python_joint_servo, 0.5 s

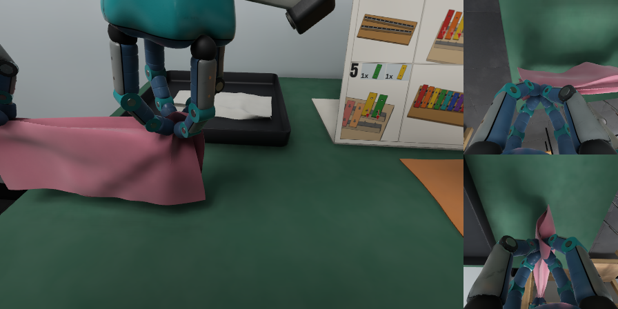R joints 74 11 -61 103 72 -97 -35, 324 70 125, 1 16 -99, -70 70 11, 4, tips 0 -8 120, 8 0 120, 0 10 120, -8 0 119. L joints 54 78 -51 134 -89 80 21, 330 262 126, 0 -18 -98, 69 -71 13, 2, tips 0 6 123, 9 0 121, 0 -10 121, -6 0 122. Torso joints 444. Base. Head 4 40. Camera 161 6 226, 76 5 -64, 7 -100 0
right.servo_j([1.294, 0.197, -1.062, 1.805, 1.260, -1.695, -0.611])
right.gripper.move(0.004)
right.move_thumb(0.000, -0.008, 0.120)
right.move_index(0.008, 0.000, 0.120)
right.move_middle(0.000, 0.010, 0.120)
right.move_ring(-0.008, 0.000, 0.119)
left.servo_j([0.934, 1.354, -0.886, 2.339, -1.545, 1.404, 0.367])
left.gripper.move(0.002)
left.move_thumb(0.000, 0.006, 0.123)
left.move_index(0.009, 0.000, 0.121)
left.move_middle(0.000, -0.010, 0.121)
left.move_ring(-0.006, 0.000, 0.122)
torso.move(0.444)
base.move(0.000, 0.000, 0.000)
head.move(0.070, 0.698)

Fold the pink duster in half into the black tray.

right.servo_j([1.348, 0.305, -0.998, 1.793, 1.288, -1.726, -0.717])
right.gripper.move(0.000)
right.move_thumb(0.000, 0.004, 0.112)
right.move_index(-0.013, 0.000, 0.105)
right.move_middle(0.000, -0.011, 0.106)
right.move_ring(0.011, 0.000, 0.106)
left.servo_j([1.083, 1.213, -0.881, 2.218, -1.550, 1.497, 0.406])
left.gripper.move(0.000)
left.move_thumb(0.000, -0.013, 0.109)
left.move_index(-0.015, 0.000, 0.104)
left.move_middle(0.000, 0.014, 0.105)
left.move_ring(0.020, 0.000, 0.102)
head.move(0.070, 0.700)
